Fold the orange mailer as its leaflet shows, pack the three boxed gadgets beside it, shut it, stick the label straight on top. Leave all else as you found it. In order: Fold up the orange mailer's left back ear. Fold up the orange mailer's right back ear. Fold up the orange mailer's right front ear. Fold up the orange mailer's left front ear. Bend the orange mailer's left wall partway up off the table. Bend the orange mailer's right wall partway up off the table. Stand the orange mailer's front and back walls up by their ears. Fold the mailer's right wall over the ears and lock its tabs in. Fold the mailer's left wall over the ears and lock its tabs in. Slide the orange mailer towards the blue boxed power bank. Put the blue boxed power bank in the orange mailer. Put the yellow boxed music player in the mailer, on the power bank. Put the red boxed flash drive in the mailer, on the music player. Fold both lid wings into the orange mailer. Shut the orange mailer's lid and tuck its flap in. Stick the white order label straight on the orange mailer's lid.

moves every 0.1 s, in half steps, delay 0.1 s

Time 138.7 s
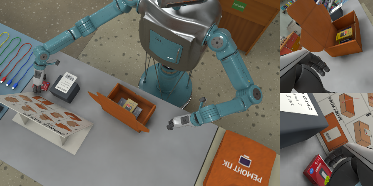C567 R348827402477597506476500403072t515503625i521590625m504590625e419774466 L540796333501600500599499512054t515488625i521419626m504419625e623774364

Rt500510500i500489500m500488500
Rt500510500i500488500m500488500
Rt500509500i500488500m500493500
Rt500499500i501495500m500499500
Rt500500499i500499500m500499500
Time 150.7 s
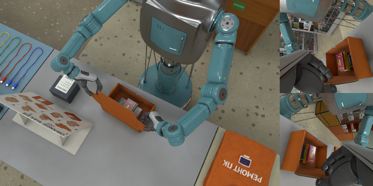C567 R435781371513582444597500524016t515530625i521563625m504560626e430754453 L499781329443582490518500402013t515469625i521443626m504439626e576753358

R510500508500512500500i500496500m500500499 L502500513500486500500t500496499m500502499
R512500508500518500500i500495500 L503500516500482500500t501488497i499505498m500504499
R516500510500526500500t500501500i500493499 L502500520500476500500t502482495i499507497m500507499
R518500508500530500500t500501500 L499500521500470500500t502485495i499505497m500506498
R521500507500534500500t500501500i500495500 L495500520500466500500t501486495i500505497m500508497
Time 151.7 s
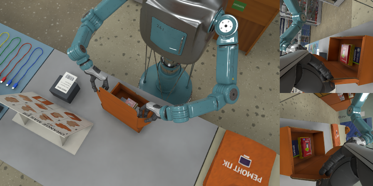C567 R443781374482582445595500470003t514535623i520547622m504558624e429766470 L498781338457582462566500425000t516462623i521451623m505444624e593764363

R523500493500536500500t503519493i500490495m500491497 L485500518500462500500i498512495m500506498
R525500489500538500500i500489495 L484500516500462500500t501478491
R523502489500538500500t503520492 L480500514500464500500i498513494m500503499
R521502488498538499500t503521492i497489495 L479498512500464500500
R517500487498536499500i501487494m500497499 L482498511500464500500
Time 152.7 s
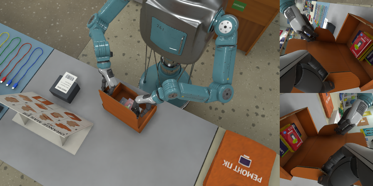C567 R450781371459581459569499428000t514535623i521546623m504551623e435772467 L493781343480582446594501466000t515462623i519450624m505448623e588770367

hold
Lt498478490i495512494
Lt498477490i494510495
R500504500499500502500i498486492m501499499 L499504502498502499500
R504508506494500504500 L503506505493502502500i496513493
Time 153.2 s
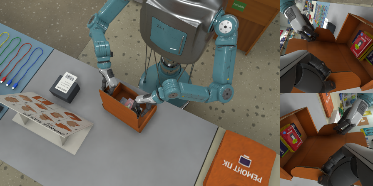C567 R450781371458581459569499428000t514535623i521546623m504551623e435772467 L493781343479581445594501466000t516462624i523450624m505448622e589770367

R509514511487498508500 L508512513487500506500
R513520517481498513500 L511518518481500513500
R514526520476500515500 L514524522476502515500i493510495
R514534520473500516500 L514530522473502516500
R513540519473498518500i498487493m499500500 L512536521473502518500
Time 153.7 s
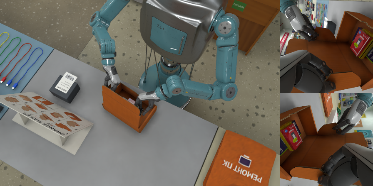C567 R452783375451569446569494428000t514535623i521546623m505551623e438779480 L496784346471569434594506466000t515463624i522451624m505449622e599777375

R511546517473498518500 L511540517471500518500t503479491i499513493m500502499
R510548514473498518500 L512540515471502518500
R508550515474494521500 L514540513470506515500
R503552516476490526500t506522491i498486492 L518542510466510512500
R497556514478490528500 L515546505465510511500
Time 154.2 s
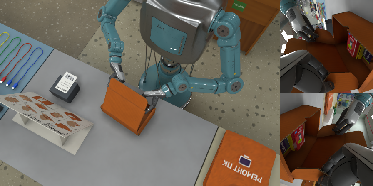C567 R456792379443540428575488434000t513536623i521547623m504552623e446786497 L500793351458541419590512459000t514462623i519450624m505449622e611785389

R494556511478490526500 L513546500465510511500
R493556508479492525500i498484491m501499501 L511544499467510510500t503481493
R494550506484494522500 L508536501472508507500t502487496i501509496m500501500
R494536504493496515500t505520492i498482490 L504520501484504503500
L501506498
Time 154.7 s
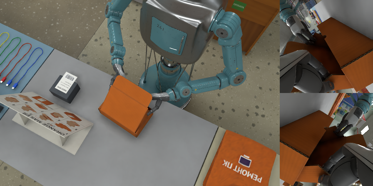C567 R456800381444516419581491442000t514537623i520548624m505552624e454790505 L502801351449516415586508450000t514462624i521450624m505447622e615789401

Lt502487495m500502499
hold
Rt504513496i500487494 Lt502483493i498512494m500504497
Rt501503499i500497499m500500499 Lt503481492i498514493m500505497
R494512500t500499500i501500500m500501500
R495510503t501499500i502501500m500502500 Li499515493
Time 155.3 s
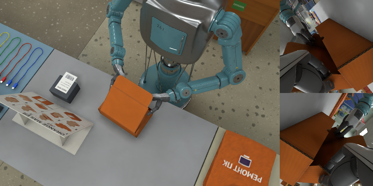C567 R456801381444515419581492442000t512536623i519550625m505553624e454790505 L502802351449516415586508450000t514461623i518449624m504447622e615789401

R499508508t501498500i501501499m500502500
R509502522t501497500i500501499m500503500 Lt504482493
R523494537t501493500i500509499m500509500 Lt504483494i502514494
R538486555500502500500t501487501i501518500m500515501 Lt504487495i502511495m500503498
R529482565502506494500t501483501i501525500m500516501 Lt504489496i502510496m500503499
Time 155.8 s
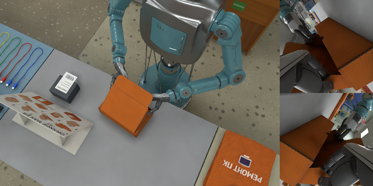C567 R460800389443516419581492442016t514529623i520560624m505562624e459790513 L502801351449516415586508450000t513462624i519450624m504447622e615789401

R478482564509516480500t501481501i501522501m500517501 Lt504488496
R430480552516526465500t501480501i501519501m500518501 Lt503488496
R415480526520532454500t500480501i500516501m499520500 Lt503486495i499511495m500504498
R420478498521534450500t500481500i500517500m499520500 Lt503483494i499512494
R436476472521536450500t500483499i500516500m500519500 Lt504480492i499514493m500505497
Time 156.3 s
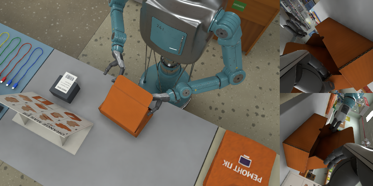C567 R448796400437542435564480426070t515503625i521589626m504588626e455785519 L502801351449516415586508450000t514462624i520450624m504448622e615789401

R450474454523536451500t500488498i500512499m500516499
R457474445524536449500i500508498m500510499 Lt504479492i499515493m501506497
R462476445524536449500
R468478445522538448500m500501500
R476480445522538448500
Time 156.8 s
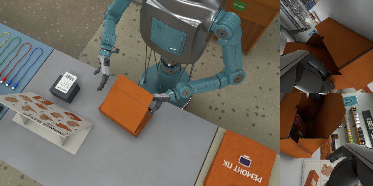C567 R435791389450580467524476406096t515488623i521601626m504606625e451790487 L502801351449516415586508450000t514462624i522451624m505448622e615789401

R489484446524536449500
R499486447523534451500
R510488446523534451500e499458396
R516492446523536451500e481444413
R521496446521536450500e473438430
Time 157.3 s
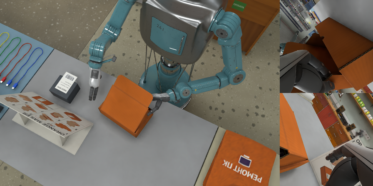C567 R436788376488599497484495401096t515488623i521601626m504606625e451780457 L502801351449516415586508450000t514462624i522451624m505448622e615789401

R524500449521536450500e474438439
R527510450522536448500e483442446
R532520450522536448500e489446452
R538534451521536450500e497452459 Lt505479492i497515492m500506497
R539544452521538450500e512462458
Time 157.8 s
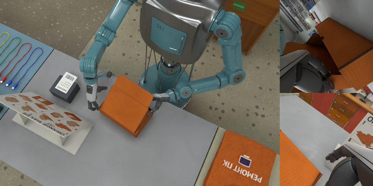C567 R445790363537592514458529414096t515488623i521601626m504606625e447764443 L502801351449516415586508450000t514462624i522451624m505448622e615789401

R543552453521538450500
R541550459519532456500
R527530477511518474500
hold
hold
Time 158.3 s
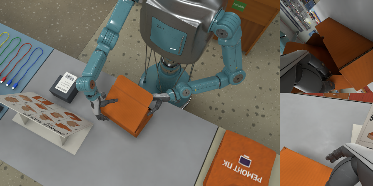C567 R456799353569571513454557432096t515488623i521601626m504606625e453758434 L502801351449516415586508450000t515463624i523451624m505448622e615789401

hold
hold
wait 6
Lt505479492i496516492
R503504499500502500500 Lt504485495i497511495m500504498
R515512501503504499500 Lt501496499i499503499m500501500
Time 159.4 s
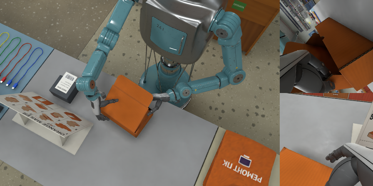C567 R456800354569571512453557433096t515488623i521601626m504606625e453759434 L502801351449516415586508450000t515463624i523451624m505448622e615789401

R525518500503504497500 Lt500501500i501499500m500499500
R523514499 Lt500501500m500498500
R513508498 L503502503t500502500i501498500m500498500
L514496526503502499500t500502500i500498500m500497500
Rt501501500 L526486547508508496500t501506500i501490500m500493501
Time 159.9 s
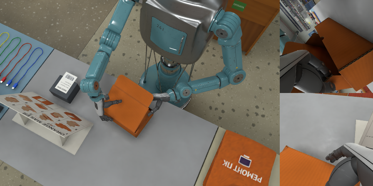C567 R460802353570570512453559434096t515486622i521601626m504606625e454761435 L503801353449517416586507450004t515466625i524449624m505446622e617789402

L529480552519520494500i500489501m500493502
Rt501502501 L525478544532528492500t501505499i499491501m499494502
R503502499 L518480534542524493500t500501500i498495501m499496502
L514482528551516494500t500499500i498498500
L509480524553510495500
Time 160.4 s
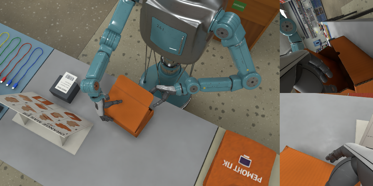C567 R460802353570570512453559434096t516487623i521601626m504606625e455761435 L509797365437543435577520439018t515471624i522438625m504438625e628772385

L506482521553504495500
Rt500502500 L504482520553502495500
L502482520552502496500
L499482521553500495500
L496482524553496493500
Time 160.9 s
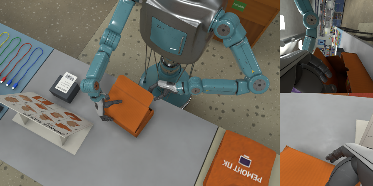C567 R460802353570570512453559434096t516488623i521601626m504606625e455761435 L510793373440573468578545456017t515470624i522437625m504437625e628760374

Rt499502501 L491478527552492490500
L486476529548488489500
Rt498502500 L480474529547484486500
L477476530546480484500
L475474531544478481500
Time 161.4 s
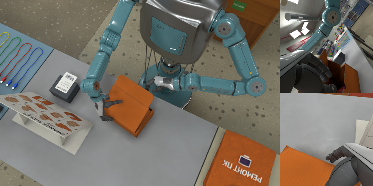C567 R460802353570570512453559434096t516488623i521601626m504606625e455761435 L506788381451587494587548485017t515470624i522437625m504437625e622764372

L473474531542478481500
Rt498503500 L471474530542478481500
Rt498505501 L469474528543478479500
L464472524540476476500
L458472519538476475500
